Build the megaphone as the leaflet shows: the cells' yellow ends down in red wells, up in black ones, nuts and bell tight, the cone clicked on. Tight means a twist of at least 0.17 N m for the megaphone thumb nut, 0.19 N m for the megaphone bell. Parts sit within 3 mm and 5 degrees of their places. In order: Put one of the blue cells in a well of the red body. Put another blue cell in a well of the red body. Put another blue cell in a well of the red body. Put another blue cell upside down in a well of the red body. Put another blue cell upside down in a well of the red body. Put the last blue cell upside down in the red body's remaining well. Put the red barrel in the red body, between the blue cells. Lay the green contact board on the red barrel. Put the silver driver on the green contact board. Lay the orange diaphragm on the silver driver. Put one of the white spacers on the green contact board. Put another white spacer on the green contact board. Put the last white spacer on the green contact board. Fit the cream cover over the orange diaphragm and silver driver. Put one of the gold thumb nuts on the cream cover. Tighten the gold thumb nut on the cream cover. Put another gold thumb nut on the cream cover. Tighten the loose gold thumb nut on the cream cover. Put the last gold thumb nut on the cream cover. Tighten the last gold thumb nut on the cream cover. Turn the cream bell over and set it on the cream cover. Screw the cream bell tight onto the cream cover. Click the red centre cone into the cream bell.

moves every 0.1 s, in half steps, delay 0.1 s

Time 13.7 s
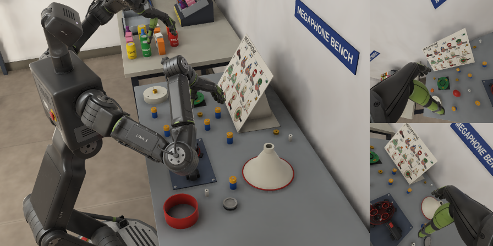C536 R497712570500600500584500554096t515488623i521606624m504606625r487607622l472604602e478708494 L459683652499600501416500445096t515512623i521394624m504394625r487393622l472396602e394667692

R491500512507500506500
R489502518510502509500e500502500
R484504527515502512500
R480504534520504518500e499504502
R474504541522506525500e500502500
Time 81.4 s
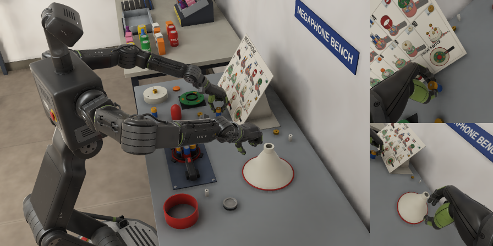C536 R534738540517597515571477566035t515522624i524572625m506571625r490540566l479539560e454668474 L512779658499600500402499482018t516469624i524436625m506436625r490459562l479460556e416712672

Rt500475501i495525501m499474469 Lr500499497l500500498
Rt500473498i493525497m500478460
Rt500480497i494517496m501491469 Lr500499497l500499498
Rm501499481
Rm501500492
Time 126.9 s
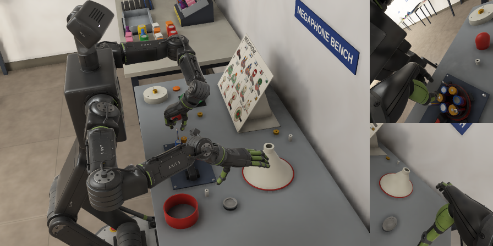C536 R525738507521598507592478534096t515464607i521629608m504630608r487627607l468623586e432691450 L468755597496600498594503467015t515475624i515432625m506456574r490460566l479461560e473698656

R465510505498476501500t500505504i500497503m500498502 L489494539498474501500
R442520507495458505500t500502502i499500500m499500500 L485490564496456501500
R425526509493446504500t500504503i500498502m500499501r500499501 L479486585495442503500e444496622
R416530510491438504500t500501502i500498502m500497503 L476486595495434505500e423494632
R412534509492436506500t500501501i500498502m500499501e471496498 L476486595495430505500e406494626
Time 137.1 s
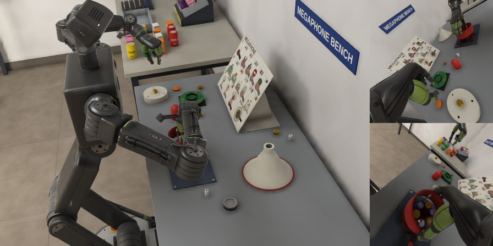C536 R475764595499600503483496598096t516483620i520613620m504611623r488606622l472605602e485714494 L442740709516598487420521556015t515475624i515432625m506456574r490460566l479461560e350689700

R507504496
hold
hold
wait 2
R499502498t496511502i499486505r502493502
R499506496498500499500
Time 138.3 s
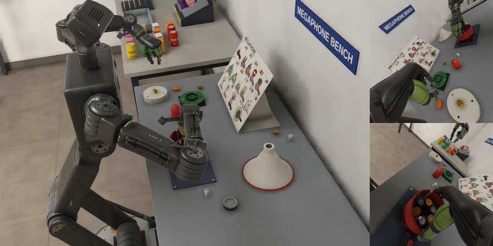C536 R477768594500600503483497598096t516483620i521613620m504611623r488606622l472605602e485715494 L442740709516598487420521556015t515475624i515432625m506456574r490460566l479461560e350689700

R499508498t495512502m501487502r502494502
R501508498
R501510498
R499510498
R499508498
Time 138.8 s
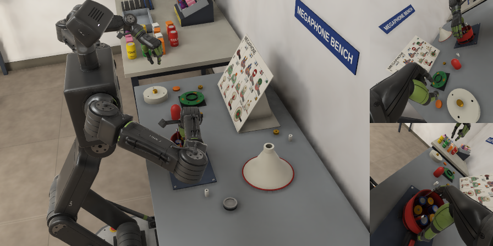C536 R477771594500600503483497598096t515483620i521613620m504611623r488607622l472605602e484717494 L442740709516598487420521556015t515475624i515432625m506456574r490460566l479461560e350689700

R499508498
R499508498
R501508498
R501510498
R499510498
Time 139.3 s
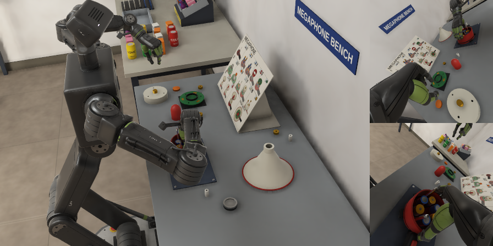C536 R477774594500600503483497598096t515483620i521613620m504611623r488607622l472605602e484718494 L442740709516598487420521556015t515475624i515432625m506456574r490460566l479461560e350689700

R499510498
R499506498
R499498498
hold
hold
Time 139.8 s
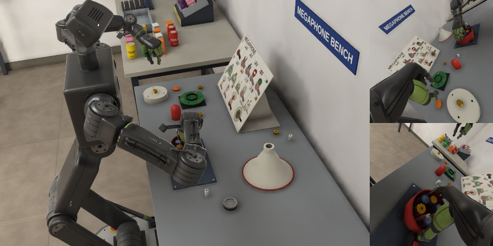C536 R477775594500600503483497598096t515483620i521613620m504611623r488607622l472605602e483719494 L442740708516598487420521556015t515475624i515432625m506456574r490460566l479461560e350689700

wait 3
Rt497510502i499487504m501488502r501494501
Rt499505501i500494502m500495501r501497501
Rt500499500i500501500m500501500r500501500
Rt500497498i500503498m500503498r500503499l500503498
Rt501495497i500504497m500504497r500504498l500504497
Rt500494496i500505495m500507494r500513492l501507495
Rt497496497i500503498m500505496r500509493
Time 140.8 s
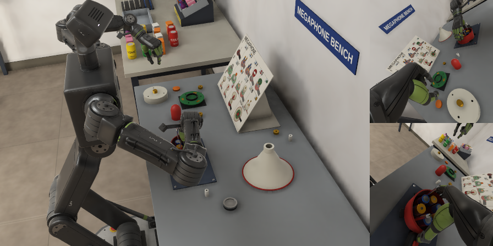C536 R477775594500600503483497598096t516478618i521617617m504615621r488611620l472606601e483719495 L442740709516598487420521556015t515475624i515432625m506456574r490460566l479461560e350689700

Rt499498498i499500500r500506495
Rl499505496
R501482498t501500500i500499501l499504496
R499458498
R499440498
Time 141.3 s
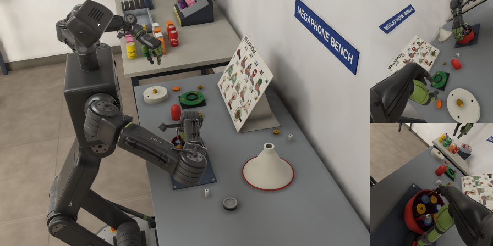C536 R477772594500600503483497598096t515475615i521619616m504619618r488619614l472614595e484717494 L442740709516598487420521556015t515475624i515432625m506456574r490460566l479461560e350689700

R499430498
R499430498m500499500
R499438498
R501458498
hold
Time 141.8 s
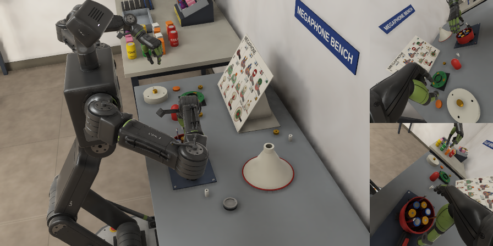C536 R477755594500600503483497598096t515475616i521618617m504619618r488619614l473613596e486709494 L442740709516598487420521556015t515475624i515432625m506456574r490460566l479461560e350689700

hold
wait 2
R499498498 Li500499500
Lt500506501i500492501m500500506
Lt499518502i501482502m499495525
Lt500529500i504473500m498471544
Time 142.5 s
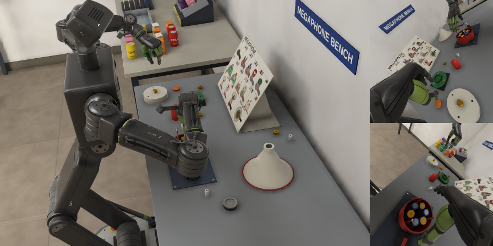C536 R477754594500600503483497598096t515475616i521618617m504619618r488619614l473613596e486709494 L442740709516598487420521556021t515478625i515427626m506457578r490460566l479461560e350689700

Lt500530498i506475498m498449541
Lt500521497i506481497m501446524
Li505490498m503468505
Lt500503499m502484500
hold
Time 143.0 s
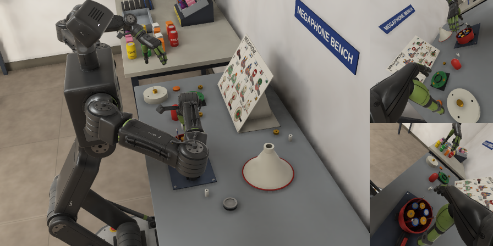C536 R477754594500600503483497598096t515475616i521618617m504619618r488619614l473613596e486709494 L442740709516598487420521556096t515512623i523395624m506399625r490460566l479461560e350689700

hold
hold
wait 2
R502498494500502500500 L503500497500502500500t500498501i500501501m500501500
R519492476502510499500 L526514486503514503500t500490502i500508501m500512500
R537484454507522498500 L556532476507526504500t500491501i500511501
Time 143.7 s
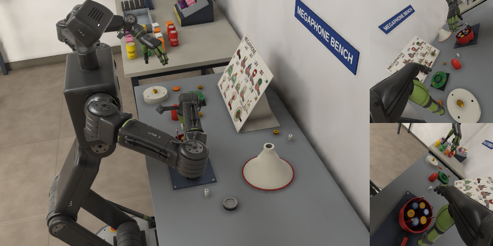C536 R478754592501600503486497599096t515475616i521618617m504619618r488619614l472613596e485709492 L444742708515598487422520560096t515510624i524398626m506397626r490460566l479461560e353689702

R556478432509532498500 L584548467511538507500t500493501i500508500m500504500
R568474417509536498500 L598556460512548508500t500496501i500497499m500497500r500500499l500500499
R576472411509540498500e436470416 L605564458514552508500t500500501i500499499m500503500r500501500l500499500
R576470411511542499500 L602568459514550508500t500501499i500502500m500504500r500501500l500500501
R572470412511542499500 L595572462512546508500i500503500m500504500r500500501l500500501
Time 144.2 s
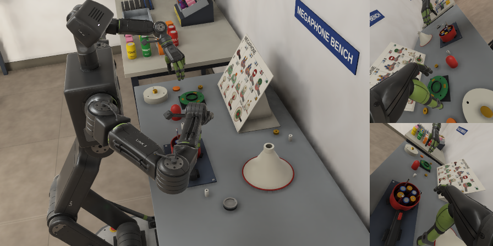C536 R497747571505599512520487597096t515475616i521618617m504619618r488619614l472614595e469703470 L470758699503600494454507588082t515503625i524405626m506405626r490460566l479461560e389694715

R572470410509542498500 L582576464511542507500t500499499i500502500m500502500r500499500
R570470411509540498500 L552570475508528502500t500497500
R566472418509538498500 L522556487506512500500i500499500l500500499
R551478435507530498500 L503530497t500491501i500503500m500505499r500500498l500500498
R535482454505520497500 L498508499t500498500i500500499m500501500r500500499l500500499
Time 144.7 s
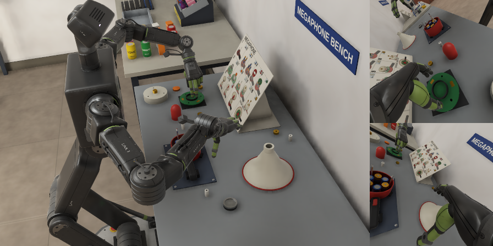C536 R516740550511598518552479583096t515475616i521618617m504619618r488619614l472614595e455698459 L482775694499600500474500597076t515499625i524406626m506409625r490459566l478461559e411700714

R517490476502510499500 Lt500493500i500504500m500504500r500500498l501500499
Lt500503499i500499500m500497500r500500501l501500501
hold
Ll500500501
R498498499
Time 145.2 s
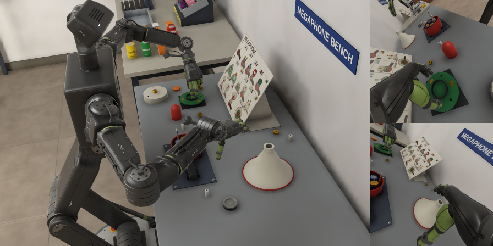C536 R518739547513597518556478580096t515475616i521618617m504619618r488619614l472614595e453698458 L482775694499600500474500596076t515499624i523407626m506407625r490460566l479461560e411700714

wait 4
R498498501 L496496499
hold
hold
hold
L498514499t500494500i500504500m500505500
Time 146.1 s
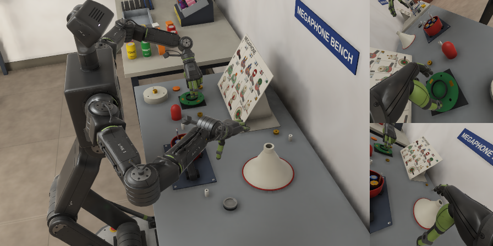C536 R518738547513597518556478580096t515475616i521618617m504619618r488619614l472614595e453698458 L482775694500600500474500596076t515499624i523407626m506407625r490460566l479461560e410700714

L496530499498500499500
L497534497t500494500m500505500
L498528499t500495500i500504500m500505500
L498516499t500495500m500505500
Lt500495500i500504500m500505500
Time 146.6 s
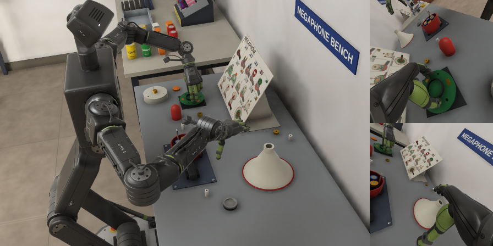C536 R518738547513597518556478580096t515475616i521618617m504619618r488619614l472615595e453698458 L482782694500600499473501596063t515492624i523413626m506414625r490460566l479461560e412703713

Li500504500m500505500
Lt500495500i500504500m500505500
Lt499500500i500504500m500505500
Li500504500m500505500
Li500505500m500499500
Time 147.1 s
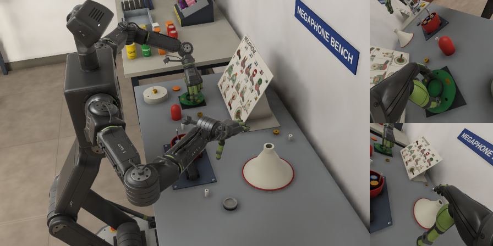C536 R518739547513597518556478580096t515475616i521618617m504619618r488619614l472615595e454698458 L482782694500600499473501596056t515491624i523419626m506421625r490460566l479461560e412703713

Li500505500m500499500
Lt500499500i500505500
Li500505500
Li500506500
Li500501500
Lt500492500i500503499m500503500r500500499l500500499
Lt501486499i499505499m500505499r500500497l500500497
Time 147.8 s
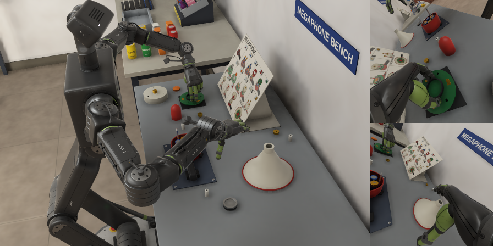C536 R518739547513597518556478580096t515475616i521618617m504619618r488619614l472615595e453698458 L482782694500600499473501596054t515491624i524423626m506421625r490460566l479461559e412703713

Lt501483499i499508499m500507499l501500497
Lr500500497
Lt501484499i499509499m500507499r500500497l501499498
Ll501500498
Lr500500497l500500498
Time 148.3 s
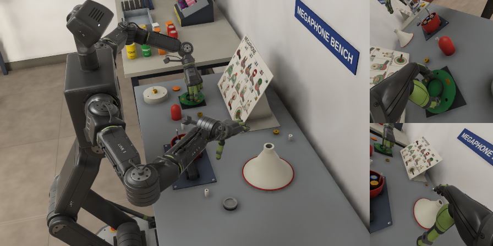C536 R518738547513597518556478580096t515475616i521618617m504619618r488619614l472615595e454698458 L482782694500600499473501596052t515489624i524423625m506422625r490460561l479460555e412703713

L498498499l500500498
L498480499r500499497l500500498e499486502
L497456497
L497434489500500500500r500499498l500499498
L495428474
L494436445
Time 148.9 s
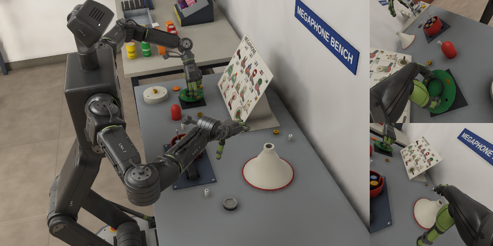C536 R518738547513597518556478580096t515475616i521618617m504619618r488619614l472615595e453698458 L482772692500600499474501596051t515489624i524423626m506422625r490459557l479460552e409698714

L492452417r499499499l500499499
L491460402
L491466402
L492470400
L489472402e521490498
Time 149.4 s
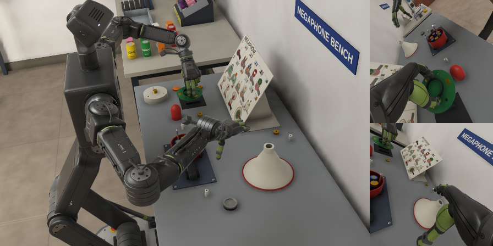C536 R518739547513597518556478580096t515475616i521618617m504619618r488619614l472615595e453698458 L480761669499600500474500596051t515489624i524423626m506422625r490458556l478459551e408696714

L490472400e528490495
L490472398e537492493
L490476400e544496489
L490476400e551494487
R498498499 L490476400e559490483
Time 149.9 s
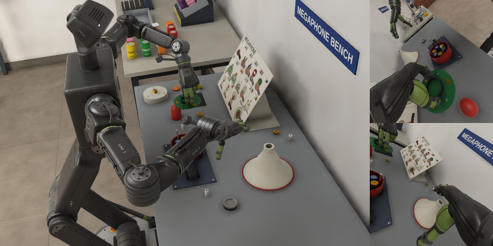C536 R518738547513597518556478580096t515475616i521618617m504619618r488619614l472615595e453698458 L478754642499600500474500596051t515489624i524423626m506422625r490458556l478459551e419694712

L489478402e565490476
L490478400e572490470
L490480400e576490465
L490482400498502499500e578488457
L488486399e581486447
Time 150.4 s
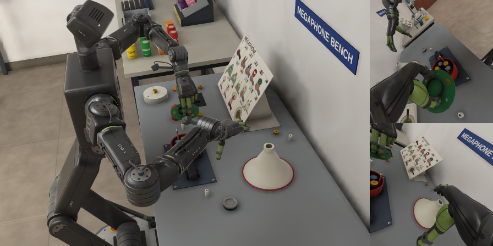C536 R518738547513597518556478580096t515475616i521618617m504619618r488619614l472615595e453698458 L476749615499600500474499596051t515489624i524423626m506422625r490458556l478459551e439691703

L489496402
L491508412
L492528444
L494540478
L496528499
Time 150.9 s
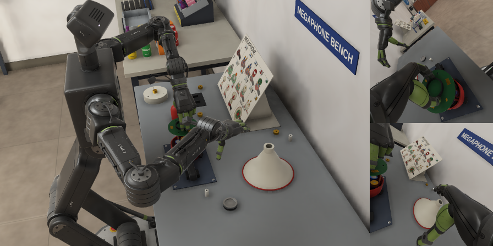C536 R518739546513597518556478580096t515475616i521618617m504619618r488619614l472615595e453698458 L475752594499600501474499597051t515489624i524423626m506422625r490458556l478459551e454693690

hold
hold
hold
hold
hold
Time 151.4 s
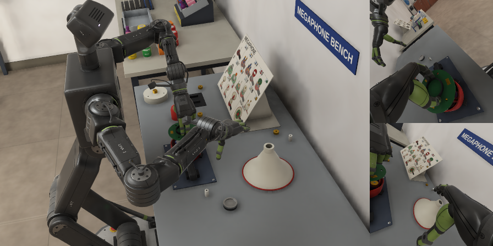C536 R518739547513597518556478580096t515475616i521618617m504619618r488619614l472615595e453698458 L475755594500600500474500597051t515489624i524423626m506422625r490458556l478459551e454694690

hold
L499498504
hold
L497498503
hold
hold
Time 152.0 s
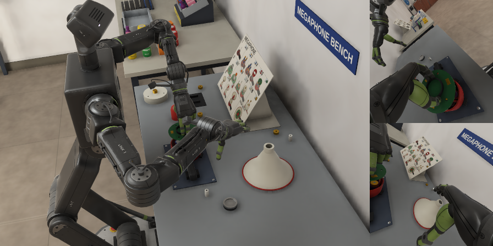C536 R518739546513597518556478580096t515475616i521618617m504619618r488619614l472615595e453698458 L475755594500600500474500597051t515489624i524423626m506422625r490458556l478459551e454694691

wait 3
L499500502501498498500
L499504502
L499506502501498498500
L500506500501498496500
L500508500
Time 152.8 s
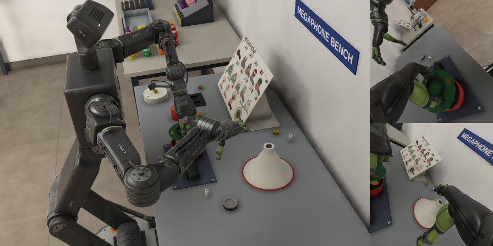C536 R518739546513597518556478580096t515475616i521618617m504619618r488619614l472615595e453698458 L475756594501600501473500596051t515489624i524423626m506422625r490458556l478459551e454695690

L498508501
L498508501
L498508501
L498510501
L498510501
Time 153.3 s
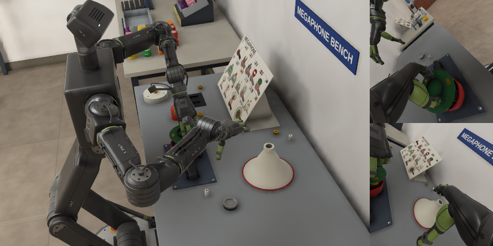C536 R518739546513597518556478580096t515475616i521618617m504619618r488619614l472615595e453698458 L475759594502600501473500596051t515489625i524423626m506422625r490458556l478459551e454697690

L498510501
L498508501
L498508501
L498498501
hold
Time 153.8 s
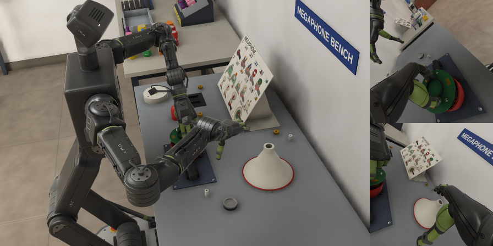C536 R518739547513597518556478580096t515475616i521618617m504619618r488619614l472615595e453698458 L475761594502600500473501596051t515490625i524424625m506423625r490458556l478459551e454698690

hold
hold
hold
hold
L497500503
L497504503
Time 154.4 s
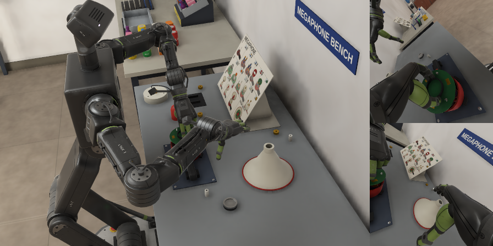C536 R518739546513597518556478580096t515475616i521618617m504619618r488619614l472615595e453698458 L475761594502600501473500596051t515490625i524423625m506423625r490458556l478459551e454698690

L498506501
L499508502
L498510501t500484498m500507498r500499499
L498510501
L498508501
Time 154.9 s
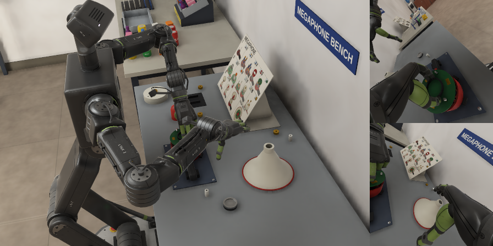C536 R518739546513597518556478580096t515475616i521618617m504619618r488619614l472615595e453698458 L475764594502600501473500596051t515489624i524423626m506422625r490457556l478459551e454700690

L499508502
L498508501
L498508501
L498508501
L498508501
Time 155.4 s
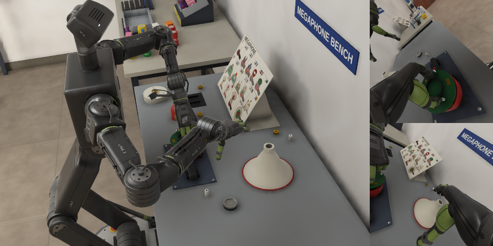C536 R518739546513597518556478580096t515475616i521618617m504619618r488619614l472615595e453698458 L475766594502600501473500596051t515489624i524423626m506422625r490457556l478459551e454702690

L498508501
L498508501
L498508501
L498508501
L498506501
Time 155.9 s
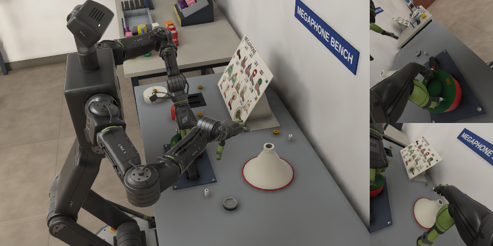C536 R518739546513597518556478580096t515475616i521618617m504619618r488619614l472615595e453698458 L475769594502600501473500596051t515489624i524423626m506422625r490457556l478459551e454703689

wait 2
Lt500487499i500506499m500505499
Lt500495500i500502500m500502500
Lt500501500i500499500m500499500
Lt500503500i500497500m500497500
Lt500504500i500496500m500496500
hold
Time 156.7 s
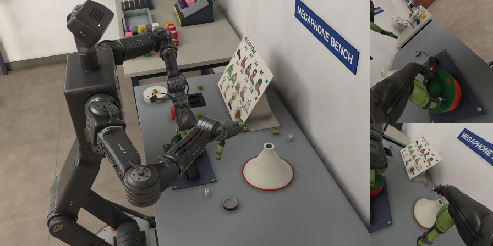C536 R518739546513597518556478580096t515475616i521618617m504619618r488619614l472615595e453698458 L475769594502600501473500596057t515492624i524420626m506419625r490457556l478459551e454704689

Lt500501500
L498486501t500499500
L498470501
L498456501t500498500i500497500m500498500r500501504l500501503
L498448501t500498500r500501503
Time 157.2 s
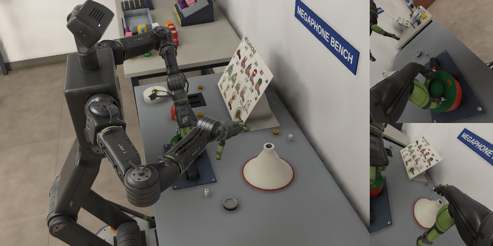C536 R518739546513597518556478580096t515475616i521618617m504619618r488619614l472615595e453698458 L475764594502600501473500596060t515493624i524418626m506417626r490458556l478459551e454701690

L499450502t500498500r500502506l501502506
L498458501r500501504l500501504
L498474501l500500503
Lr500500502l500500502
Lr500500502
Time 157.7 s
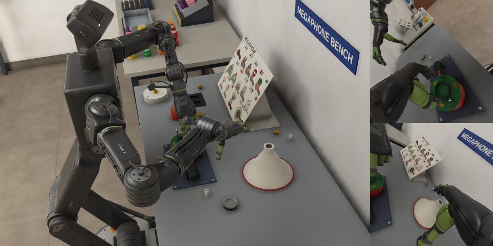C536 R518739546513597518556478580096t515475616i521618617m504619618r488619614l472615595e453698458 L475756594502600501473500596060t515491624i524416626m506416625r490459563l478461558e454696691

Lr500500502
Lr500500502l501500501
Ll501500501
hold
Lr500500501
hold
Rt500501501i500498501r500499500
Rt501504503i501495504m501497502r499480505l500495504
Rt501508506i502489507m501493505r500442495l501468512
Rt502510506i502489506m502490507r502428469l505434497
